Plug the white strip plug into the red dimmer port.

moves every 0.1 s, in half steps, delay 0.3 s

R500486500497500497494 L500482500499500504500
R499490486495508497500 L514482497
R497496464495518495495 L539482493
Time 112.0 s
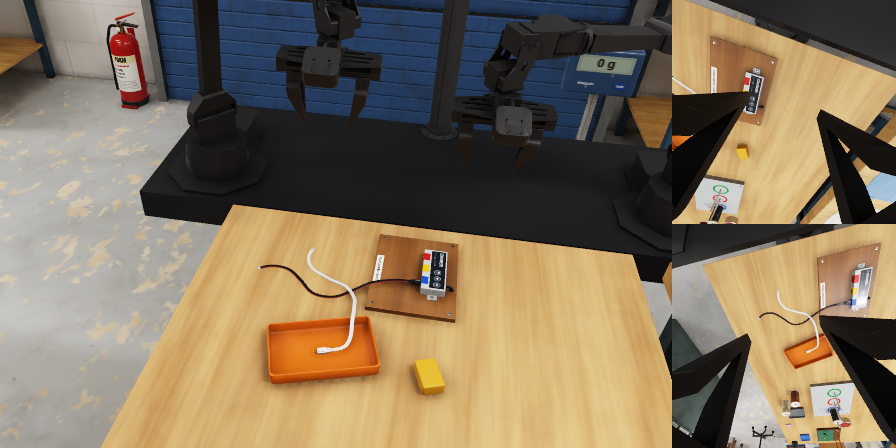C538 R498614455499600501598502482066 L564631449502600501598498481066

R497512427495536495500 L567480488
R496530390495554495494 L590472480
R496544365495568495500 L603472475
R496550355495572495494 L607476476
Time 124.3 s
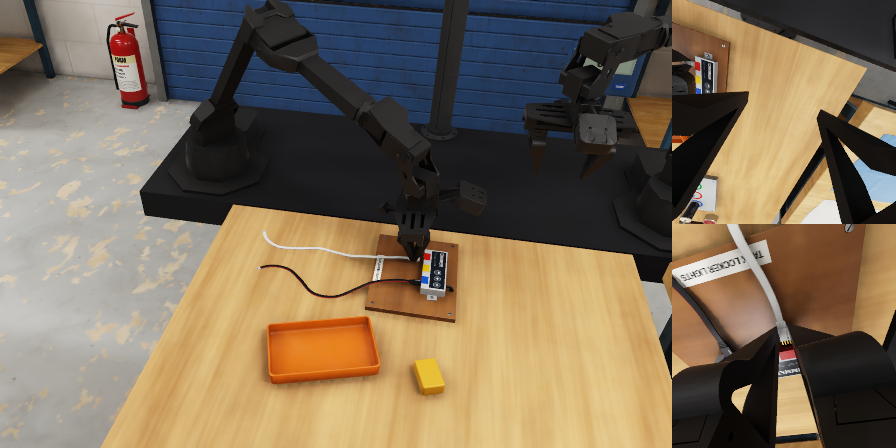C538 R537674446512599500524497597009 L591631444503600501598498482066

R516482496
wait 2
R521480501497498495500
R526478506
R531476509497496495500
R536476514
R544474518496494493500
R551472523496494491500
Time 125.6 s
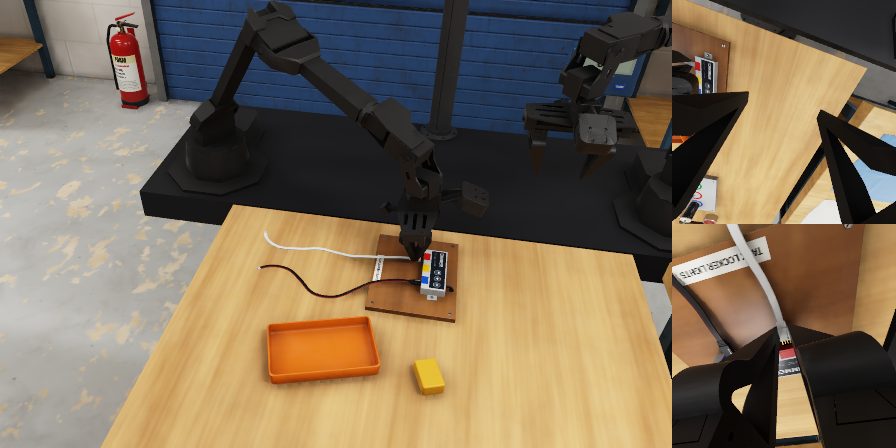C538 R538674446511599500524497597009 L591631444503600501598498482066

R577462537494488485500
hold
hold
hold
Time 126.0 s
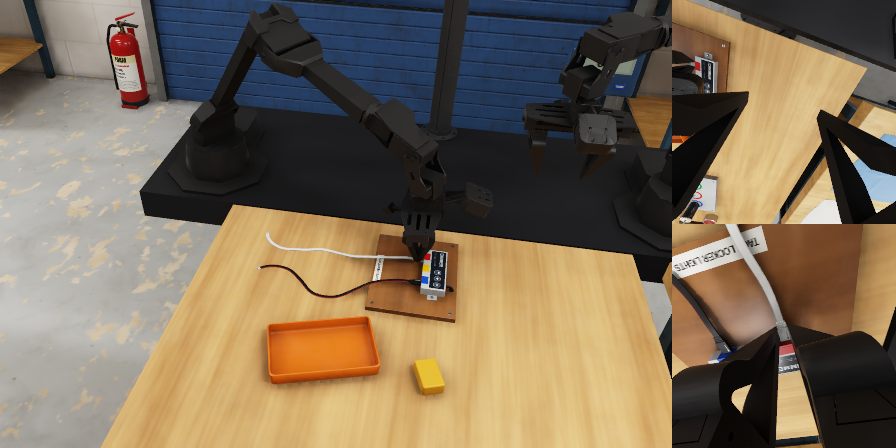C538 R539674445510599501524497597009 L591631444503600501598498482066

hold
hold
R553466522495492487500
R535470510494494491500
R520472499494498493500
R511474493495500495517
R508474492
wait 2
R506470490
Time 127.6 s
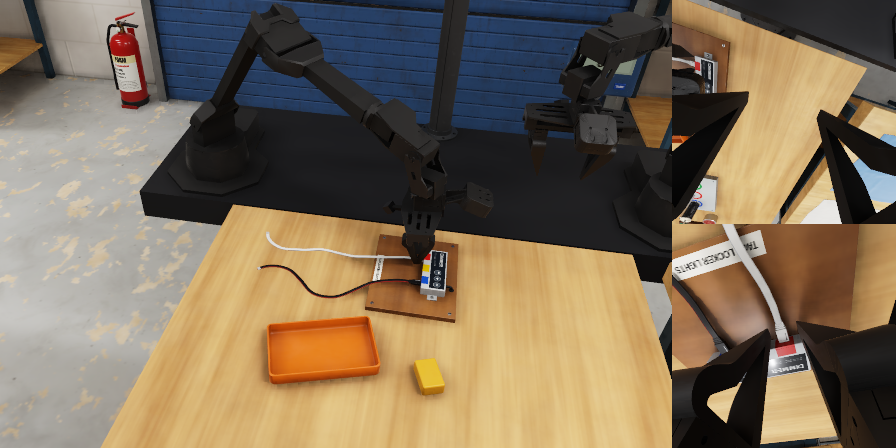C538 R538674446509600502524496597026 L591631444503600501598498482066

R466384504
R465388507494500493510
R470404505
R476422504495500495500
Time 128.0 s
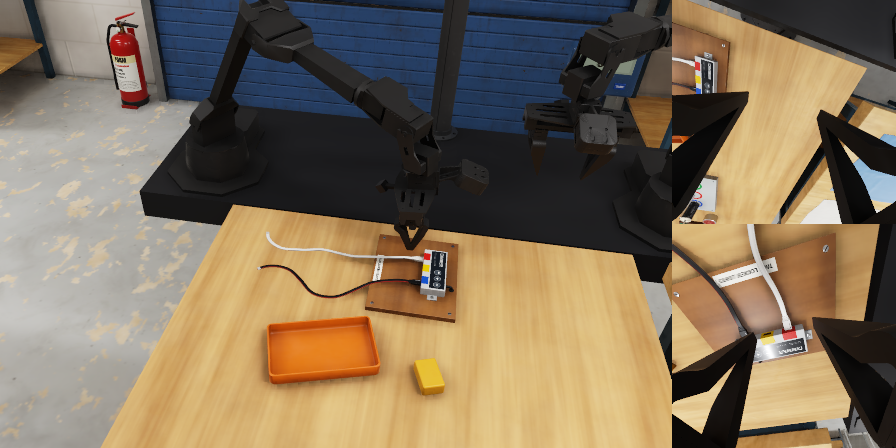C538 R535662446510600501524497597056 L591631444503600501598498482066

R484444502
hold
R495462497
hold
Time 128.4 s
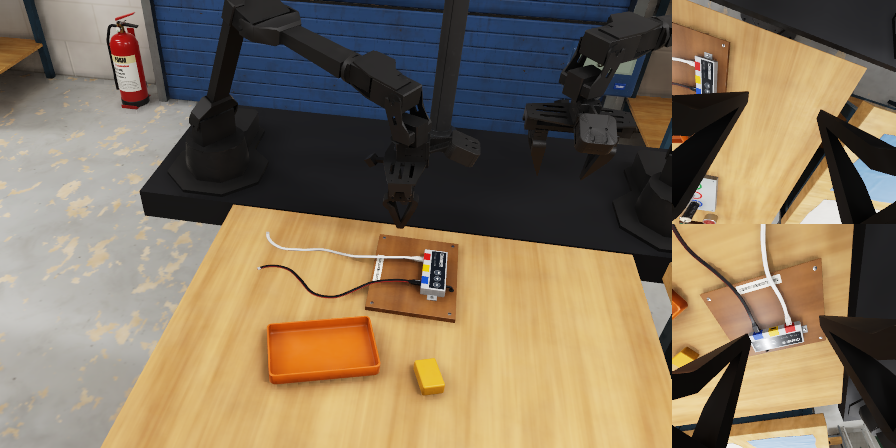C538 R530651447510599501524497597066 L591631444503600501598498482066

hold
hold
hold
hold
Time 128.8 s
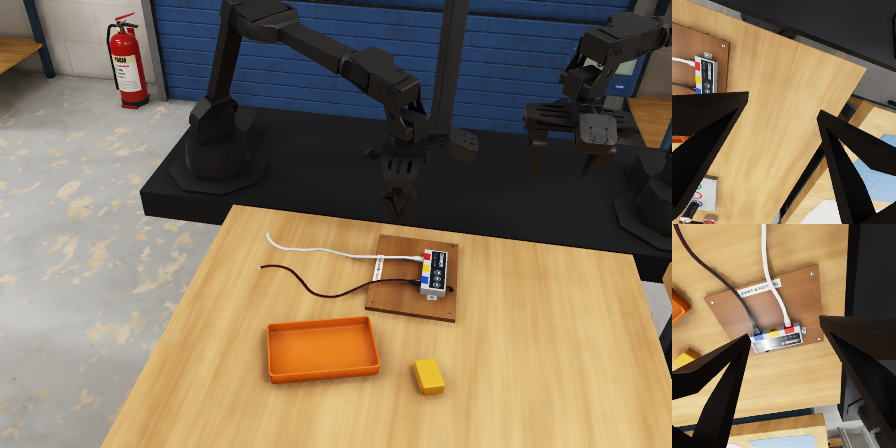C538 R529650448509600501524496597066 L591631444503600501598498482066

hold
hold
hold
hold
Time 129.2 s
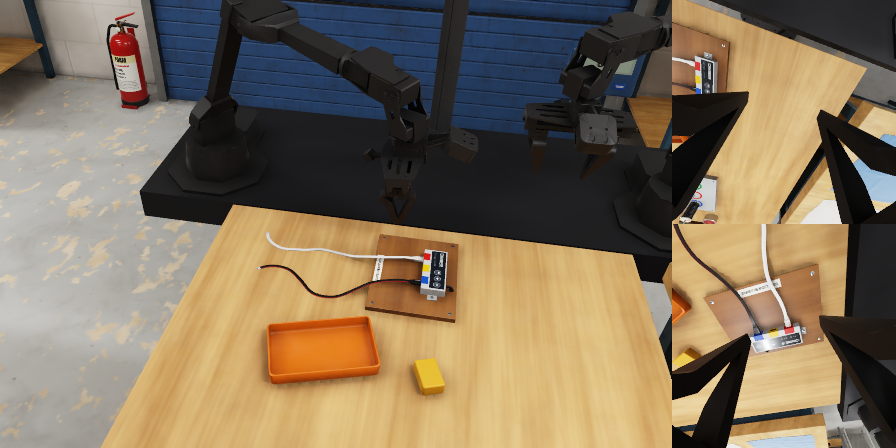C538 R529650448509600501524496597066 L591631444503600501598498482066

hold
hold
hold
hold
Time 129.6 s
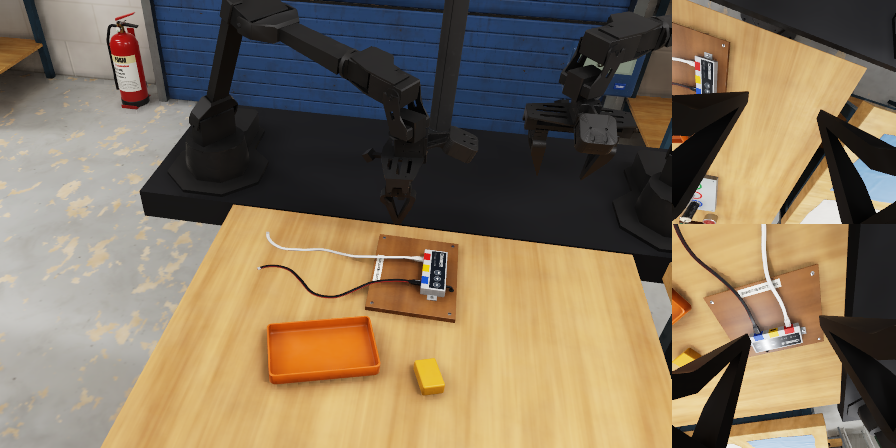C538 R529650448509600501524496597066 L591631444503600501598498482066

done
